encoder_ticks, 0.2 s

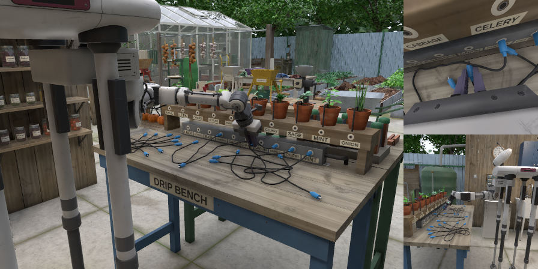R joints -44 90 93 111 -60 -76 -72, 811 -86 56, 50 1 -86, 2 -100 0, 12. Torso joints 611. Base. Camera -272 -782 438, 71 65 -26, 67 -74 -1
1543,3070,3109,3308,1365,1180,1232,12,611,0,0,2048

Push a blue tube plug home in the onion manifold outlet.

1545,3067,3110,3299,1368,1185,1238,0,611,0,0,2048
